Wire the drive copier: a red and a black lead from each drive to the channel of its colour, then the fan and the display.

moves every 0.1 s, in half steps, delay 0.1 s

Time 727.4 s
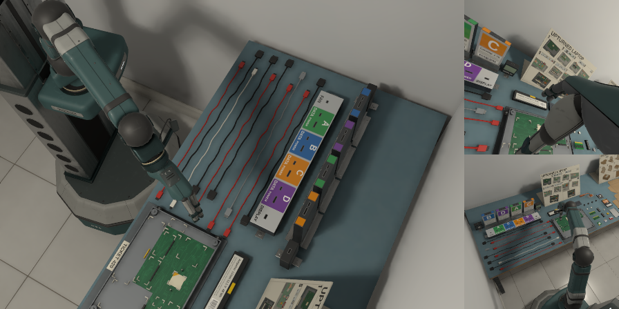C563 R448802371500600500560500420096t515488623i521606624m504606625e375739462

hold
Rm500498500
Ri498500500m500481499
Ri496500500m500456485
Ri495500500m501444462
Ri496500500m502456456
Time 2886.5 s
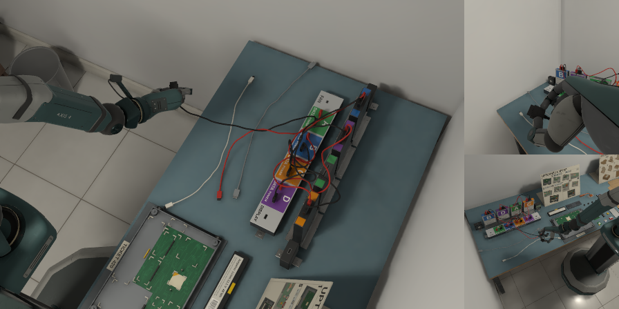C563 R440794445508568573600493495009t518529607i518563608m506545563e368690374

hold
R544500512496502501500
R590500522492504499500
R611502524490504500500i501493496
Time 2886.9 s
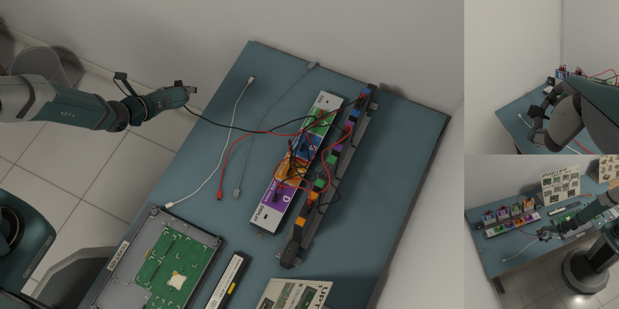C563 R449794448509570571600492494009t518529607i518563608m506545563e372692376

R612502518488504501500t500505498i501492496
R611498511488504501500t501506497i502491495
R614498504490504500500t501508497i502490495
R614498499490506500500t500509496i502489494
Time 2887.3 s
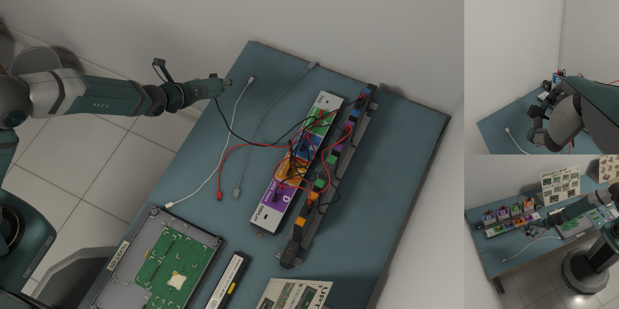C563 R472794451511576564599493492009t519529607i518563608m506545563e383700380

R614498492488506501500t500510496i502488494
R614496484488504501500
R612496478488504501500t500510495
R611496471488504501500
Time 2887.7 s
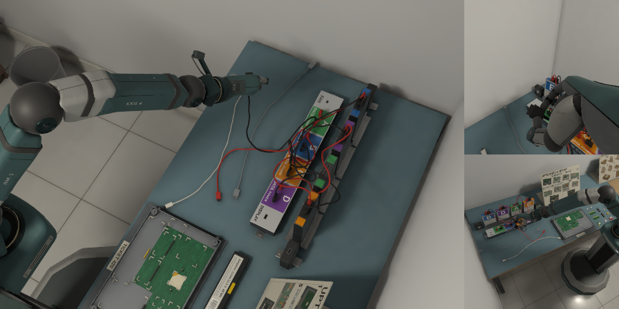C563 R496794449511581557599494489009t519529607i518563608m506545563e394711381

R609496462488504501500
R604496452487506502500
R598496444488504504500
R592496433487504502500t499509496i501490494
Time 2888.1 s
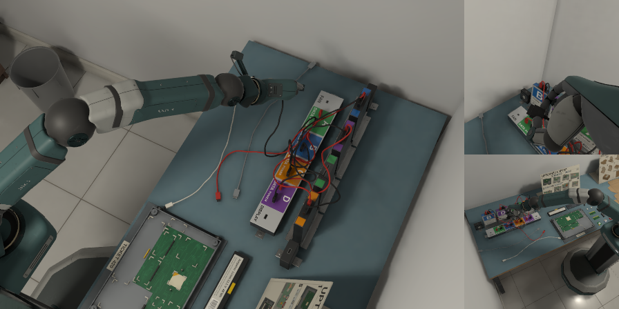C563 R517793440511587549599496486009t519529607i518563608m506545563e406725380

R586496425487504502500t499507496i501491495
R574496416488506504500t499506497i501492496
R561500409489506506500t499504498i501494497
R548510404488504504500
